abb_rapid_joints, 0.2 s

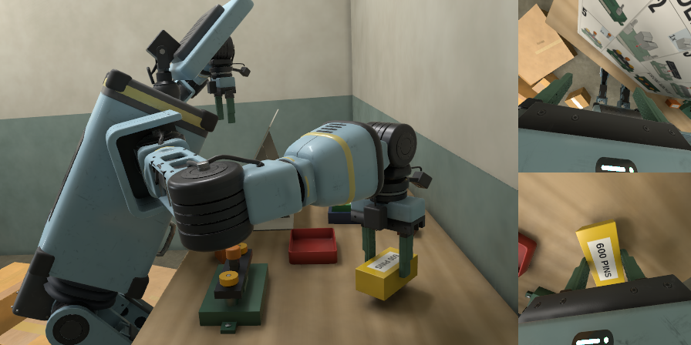R joints 129 94 -93 108 -89 96 -8, 383 -538 921, 0 0 -100, 38 -92 0, 54. L joints 150 44 -76 124 129 -105 88, 324 169 1123, 0 0 -100, 0 -100 0, 110. Torso joints 368. Base. Camera -34 -1090 1261, 33 91 -24, 93 -35 -8
T_ROB_R: MoveAbsJ [129.1,93.7,-93.4,108.4,-88.9,95.7,-7.6], vmax, fine, tool0;
T_ROB_R: g_MoveTo 54.2;
T_ROB_L: MoveAbsJ [149.9,43.8,-75.7,124.3,128.9,-104.5,88.4], vmax, fine, tool0;
T_ROB_L: g_MoveTo 110.0;
Set_torso [368.2];
Set_base [0.0,0.0,0.0];

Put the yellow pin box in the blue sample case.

T_ROB_R: MoveAbsJ [130.7,88.8,-89.3,108.5,-86.2,101.0,-12.5], vmax, fine, tool0;
T_ROB_R: g_MoveTo 43.2;
T_ROB_L: MoveAbsJ [149.8,43.9,-75.7,124.3,128.9,-104.5,88.4], vmax, fine, tool0;
